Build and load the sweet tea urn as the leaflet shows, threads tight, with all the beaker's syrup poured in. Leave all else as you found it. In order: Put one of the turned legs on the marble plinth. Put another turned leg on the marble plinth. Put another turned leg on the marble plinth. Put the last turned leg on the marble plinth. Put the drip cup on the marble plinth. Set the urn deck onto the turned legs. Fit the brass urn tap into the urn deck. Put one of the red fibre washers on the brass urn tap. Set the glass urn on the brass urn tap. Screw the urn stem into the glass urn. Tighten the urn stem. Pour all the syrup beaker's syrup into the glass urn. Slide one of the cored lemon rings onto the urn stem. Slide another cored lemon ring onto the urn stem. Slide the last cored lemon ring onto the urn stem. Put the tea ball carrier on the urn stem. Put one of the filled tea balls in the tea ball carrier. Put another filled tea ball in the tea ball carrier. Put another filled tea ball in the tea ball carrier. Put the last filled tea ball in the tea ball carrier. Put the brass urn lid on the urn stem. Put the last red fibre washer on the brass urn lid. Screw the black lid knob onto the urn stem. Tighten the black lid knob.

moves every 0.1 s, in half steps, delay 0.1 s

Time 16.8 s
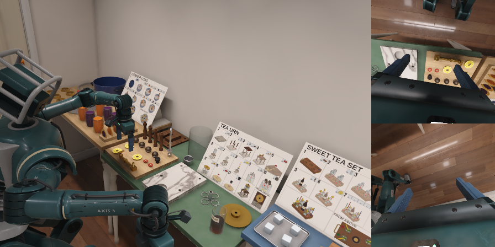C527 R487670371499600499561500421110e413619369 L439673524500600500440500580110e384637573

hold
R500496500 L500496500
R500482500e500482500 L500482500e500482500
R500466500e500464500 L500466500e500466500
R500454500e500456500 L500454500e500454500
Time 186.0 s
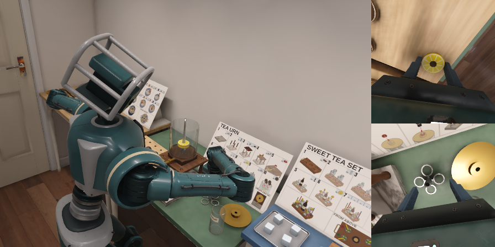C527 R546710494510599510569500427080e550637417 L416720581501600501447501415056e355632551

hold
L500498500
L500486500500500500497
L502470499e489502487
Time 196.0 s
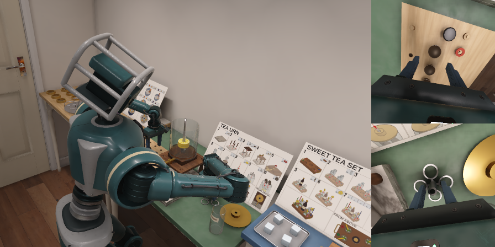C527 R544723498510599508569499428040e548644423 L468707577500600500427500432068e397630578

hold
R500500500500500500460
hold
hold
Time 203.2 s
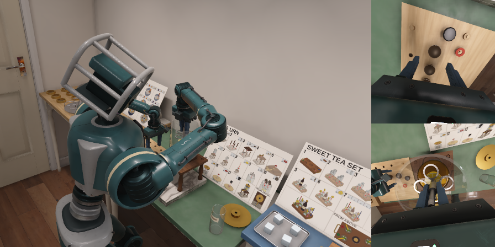C527 R509654529510599509573499431018e530606454 L468708577500600500427500432068e397630578

R502500499500500500540 L500500500500500500497
R502500499500500500540 L500500500500500500496
R500500500500500500540
L500500500500500500497
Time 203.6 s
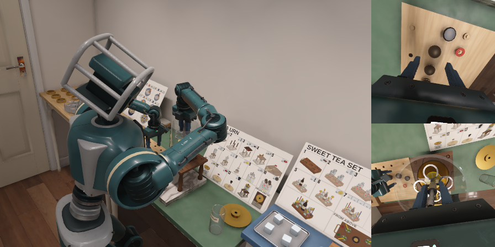C527 R509654529510599510573499431038e530606454 L468707577500600500427500432064e397630578

hold
L500500500500500500497
hold
L500500500500500500497
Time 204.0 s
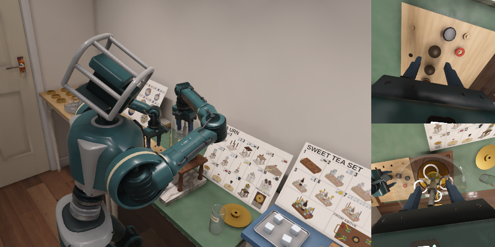C527 R509654529510599510573499431060e530606454 L468708577500600500427500432058e397630578

hold
L500500500500500500497
hold
L500500500500500500497
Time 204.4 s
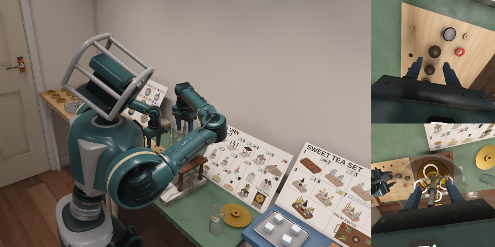C527 R509654529510599510573499431060e530606454 L468708577500600500427500432052e397630578

R500490500 L506500494
R500468500 L518500485
R500448500 L521498482502500499500
R500438500e485464499
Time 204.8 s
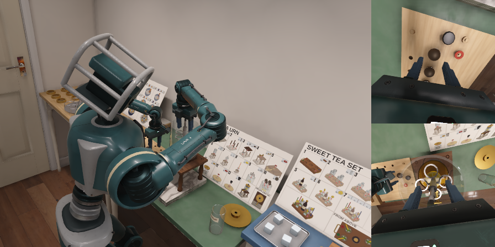C527 R509650529510599510573499431060e529605454 L471707575500600500427500432049e398630578

R505430496
R513418489
R532430471
R556460448498502501500
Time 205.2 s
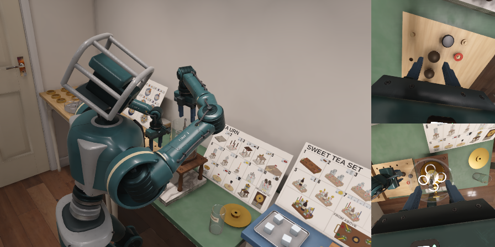C527 R511634527510599510573499432060e527597453 L471707574501600500427501432049e400630579

R574494435
R577520432497502503500e554514427 L502500499
R577536432
R575542432497502503500
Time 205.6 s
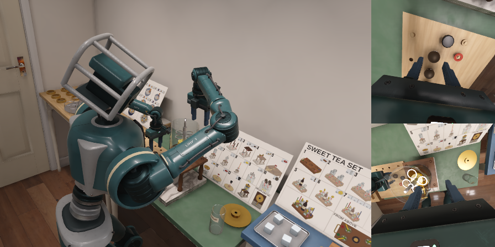C527 R526634514509599508572499430060e536597440 L472707574501600500427501432049e400630579

R575544432
R576544434496500501500
R574544433496500501500e528528430
R574544433497502503500e523526430
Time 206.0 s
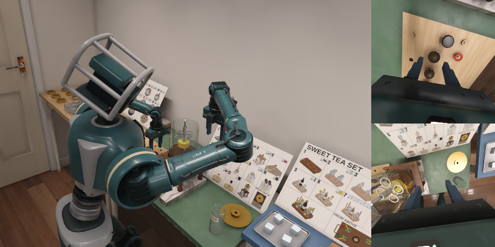C527 R542644499507600506572499430060e545604425 L472707574501600500427501432049e400630579

R575544432e519526436
R574548435498502501500
R568558441496502501500
R558570449
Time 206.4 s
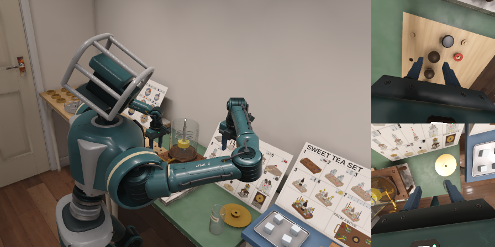C527 R558654485506600505571500429060e550611410 L472707574501600500427501432049e400630579

R548584457499502503500
R536596466497502503500
R527602475e503542480
R521604482498502501500e503542490
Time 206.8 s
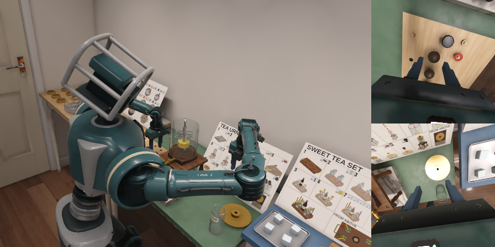C527 R567673476503600503570500429060e552620402 L472707574501600500427501432049e400630579

R516604486498502501500e502542493
R512606487e501546502
R509608490499500503500e499546504
R504608494499502503500
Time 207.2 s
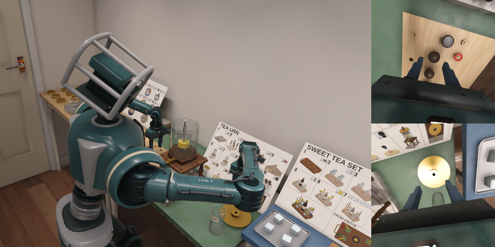C527 R571696473502600501569499428060e552630400 L472707574501600500427501432049e400629579

R503596497498502501500
R502574499498502501500
R500548500
R500520500
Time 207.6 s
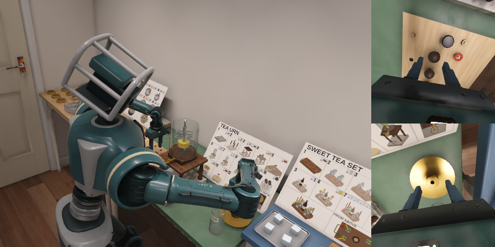C527 R571714472500600499569499427060e551639403 L472707574501600500427501432049e400630579

hold
hold
R500500500
L500514500
